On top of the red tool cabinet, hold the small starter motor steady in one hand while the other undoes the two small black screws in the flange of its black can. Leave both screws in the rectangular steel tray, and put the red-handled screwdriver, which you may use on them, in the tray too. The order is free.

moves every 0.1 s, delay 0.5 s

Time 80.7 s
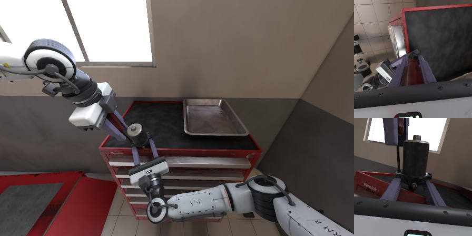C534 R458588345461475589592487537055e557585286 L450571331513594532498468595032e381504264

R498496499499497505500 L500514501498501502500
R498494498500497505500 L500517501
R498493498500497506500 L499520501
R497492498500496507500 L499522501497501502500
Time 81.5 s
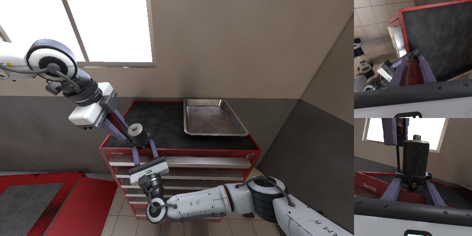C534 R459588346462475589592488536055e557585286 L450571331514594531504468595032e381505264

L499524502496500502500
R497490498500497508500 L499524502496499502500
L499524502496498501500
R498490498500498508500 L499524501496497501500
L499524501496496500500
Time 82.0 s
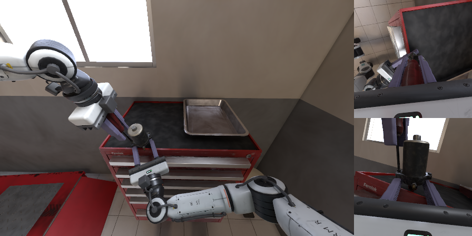C534 R459588346462475589592488536055e557585286 L450571331514594532504468595032e381505265

R498490498500499509500 L499524502496495500500
R499490498500500509500 L499524502495494500500
L499524502495493499500
R499490499500501509500 L498524502495492499500
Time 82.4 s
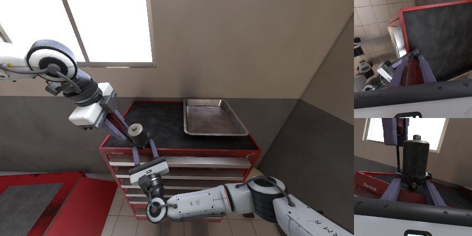C534 R459588346462475589592488536055e557585286 L450571331513594531503468595032e382505265

L499524502495492498500
L499524502496491498500
L499524502496491498500
L499523502495490498500
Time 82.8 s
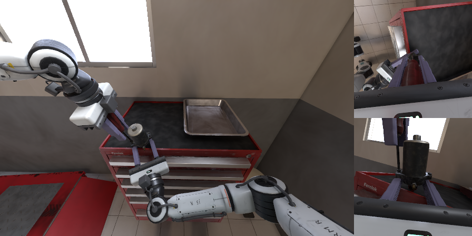C534 R459588346461476589592488537055e557585286 L450571331513594531500469595032e382505265

L499523502495490498500
L499523502495490498500
L499523502495490497500
L499523502495489497500
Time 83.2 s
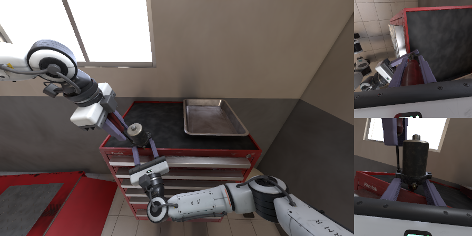C533 R459588346461477589592488537055e558585286 L450572331513594532494469595032e382505265

L499523502495489497500
L499523502495489497500
L499523502496488497500
L499523502496488497500
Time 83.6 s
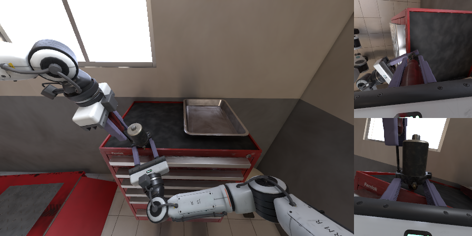C534 R458588346461477589592488537055e558585286 L449572331513594531486471595032e382504265

L499523502495489497500
L499523502495489497500
L499523502495489498500
L499523502496492498500
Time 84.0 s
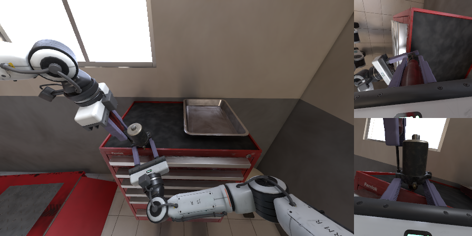C534 R459588346461477589592488537055e558585286 L450572331513594531475473593032e382504265

hold
hold
R499489499502500507500 L499519502497501500500
R498490499501499505500 L499515502498506500500
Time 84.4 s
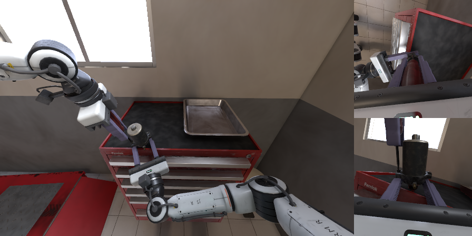C534 R459588346461477589592488537055e558585286 L450572331512594531465475590032e382504265

R498494500500499503500 L498511502498507499500
R498497501499499502500 L498507503499509499500
R498499501497498501500 L499505503501516501500e496505499
R499500501496498501500 L499504503502523503500
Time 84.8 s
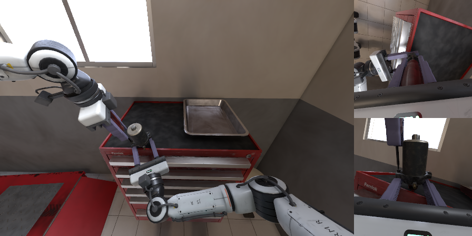C534 R458588345461477589592488537055e558585286 L449572331513594531465475590032e381504264

R499500502496498502500 L499503503502526504500
R499500502496499502500 L499503503502525504500
R499499501497499501500 L499504503502519503500
R499497501498498502500 L500506501500512502500
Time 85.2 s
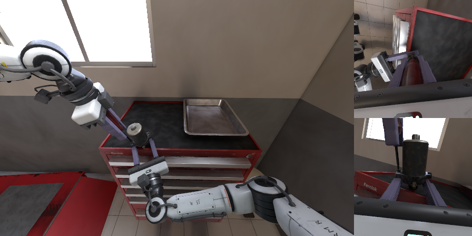C534 R459588345462479590592489536055e557585286 L449571332519594529478476594032e379507263

R498494500499498503500 L500509500499506502500
R498491499500498504500 L500513499499503502500
R497488499501497505500 L500516498498502503500
R496486498501496506500 L499519498
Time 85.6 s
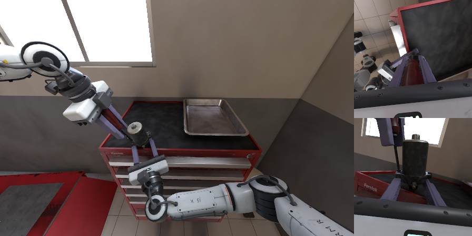C534 R458588346462484591592491537055e558584286 L448571333524594525511472595032e378510264

R496483498501496507500 L499522498497502503500
R495482498502496508500 L499524498
R495481498 L499525498496502504500
R495480498
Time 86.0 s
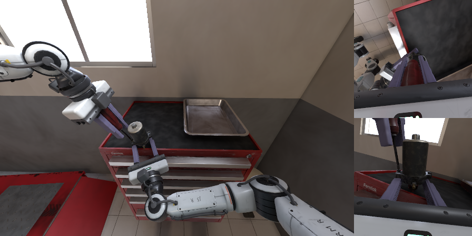C534 R459588346462485591593491537055e558584286 L448571333524594524515472595032e379510264

L499526498
hold
R495479498502497509500 L499526498496500503500
L499526498495499503500
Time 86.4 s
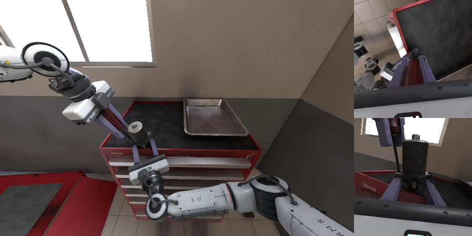C534 R459588346462484591592491537055e558584286 L448571333524594525515471595032e378510264

R496479498501498509500 L500525498495498504500
L500525498495497504500
R496479498502499509500 L499525498495496503500
R496479498502500509500e493498502 L499526498495496502500
R497479499 L499525498495495502500
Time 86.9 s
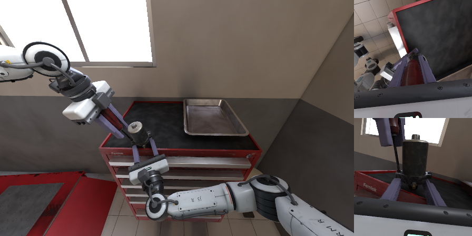C534 R459588346462484591592491537055e558584286 L448571333524594524514472595032e378510264

R497479499502501510500 L499525499494494502500e507498508
L500525499494493502500
L500525498494492502500
L499525498495492502500
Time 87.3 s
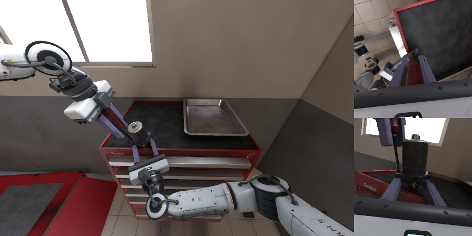C534 R459588346461484591592491538055e558584287 L448571333523594524512473596032e379510265

L499525498494492501500
L499525498494491501500
R496479499502500509500 L499525498494491501500
L499525498494491501500
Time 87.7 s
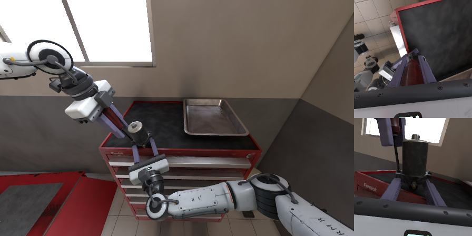C534 R459588346461484591592491538055e558583287 L449571334522595523507475596032e380508265

L499525498494491501500
L499525498494491500500
L499525498494490500500
R496480499502499509500 L499525498494490500500
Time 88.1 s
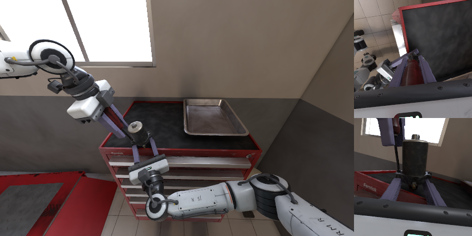C534 R459588346462484591592491537055e558584287 L449571333521595524499476597032e381507265

L499524498494490500500
L499524498494489500500
R496481498501499508500 L499523498494489500500
L499523498494489500500
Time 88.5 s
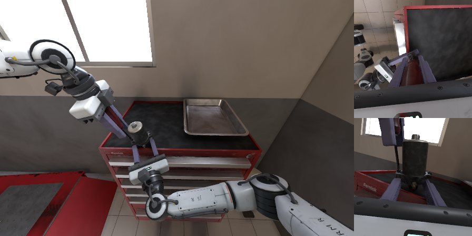C534 R459588346462484591592491537055e558584287 L449571334521595524488479597032e381507265

R496482498 L499522498494488500500
R496483498502498508500 L499521498494488500500
L499521498494489500500
R496484498501498507500 L499520498494491500500
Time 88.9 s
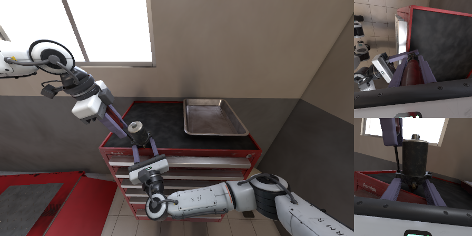C534 R459588346462484591592491537055e558584287 L449571334521595524473482595032e381507265

L499519499495493500500
R496484499501498507500 L499519499496496501500
L499519498497498502500
hold
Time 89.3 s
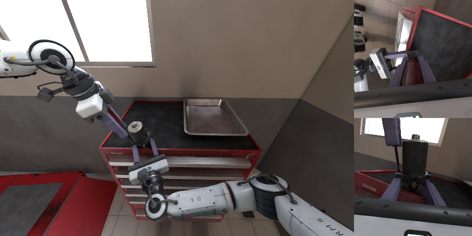C534 R459588346462484591593491537055e558584287 L449571333521595524457487589032e381506265

hold
R497489500501499505500 L499514500498500501500
R498493501501499503500 L499510500499501500500
R499497501500499502500 L500506500499501499500
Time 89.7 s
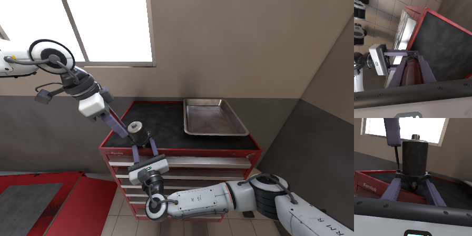C534 R459588346462485591592491537055e558583287 L449571333521595523450490586032e381506265

R500500500499500501500 L500502500500500498500
R500501500 L499500500501501497500
R500501501 L498499499502503495500
L496499498504506491500
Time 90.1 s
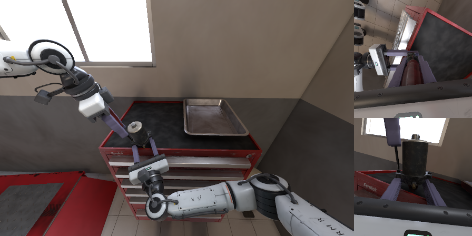C534 R458588346461485591592490537055e558583287 L448571333521595524450490586032e381506264

L495499498506509489500
L494499498508515492500
L496500498512522496500e486517485
R501501500 L498500499517533504500
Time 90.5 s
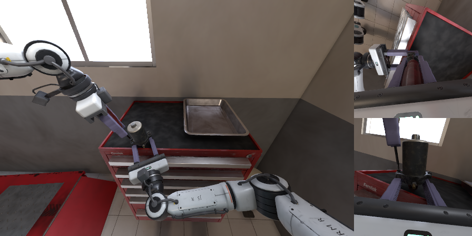C534 R458588346461485591592491538055e558584286 L448571333525594524451491587032e378509262

L499499500522542512500
L500499501525546515500
R501501501 L500500500525547515500
L499500500525546515500e499503499
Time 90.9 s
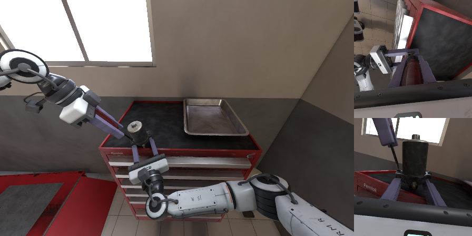C534 R458588346461485591592491538055e558584286 L446571333542587527467486593032e370518255

L500500500525546516500
L500500500525547516500
L500500500524547516500
L500500500524546515500
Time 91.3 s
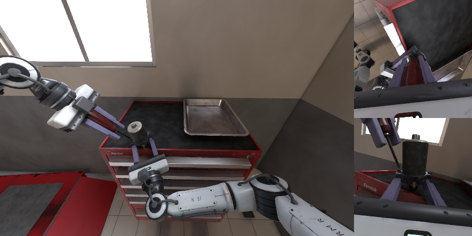C534 R458589346461485591592491538055e558584286 L445571332545585528531456584032e369522255

L500500501525546515500e499502499
L500500500525547515500
L500499500525547515500
L500500500525547516500
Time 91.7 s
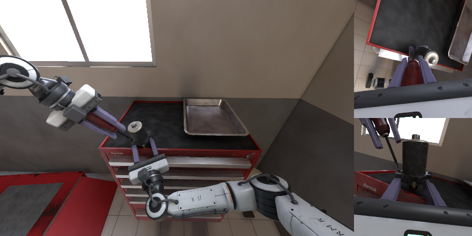C534 R458588346461485591592491538055e558584286 L445571332545585528583449522032e369523255

L500500500524547516500
L500500500524546515500e500502501
L500500501525546515500
L500500500525547516500
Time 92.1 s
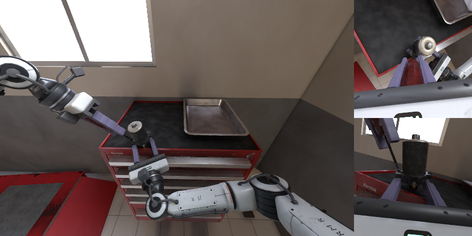C534 R459588346461485591592491538055e558584286 L445571332545585528580476445032e368525255

L500500500524547516500
L500500501524547515500e500499500
L500500500525547515500
L500499500525547516500
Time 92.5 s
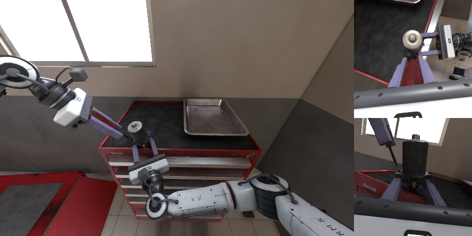C534 R459588346461485591592491538055e558584286 L445571332545585528525519405032e368526256

L500500500523543515500
L500500501514527509500
hold
hold
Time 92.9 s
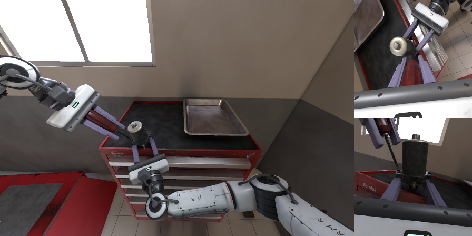C534 R459588346461485591592491538055e558584286 L445571333545585528453549427032e368527256

L500500500500500500500
hold
hold
L501501501
